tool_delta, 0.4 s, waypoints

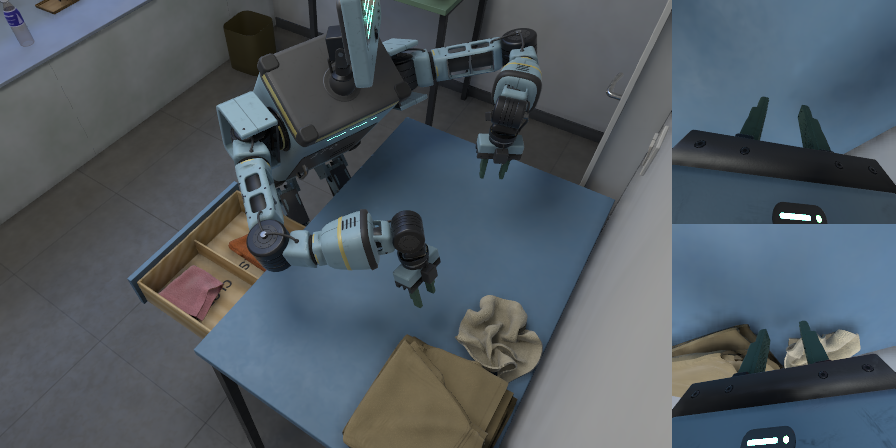R 182 1078 659, 25 95 -18, 67 -4 74, 41. L 399 1031 1014, 0 100 -1, 100 0 -8, 41. Base. Camera 1962, -2 77 63, 100 3 0

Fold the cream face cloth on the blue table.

R487497529497481492497 L500500500 B500500500
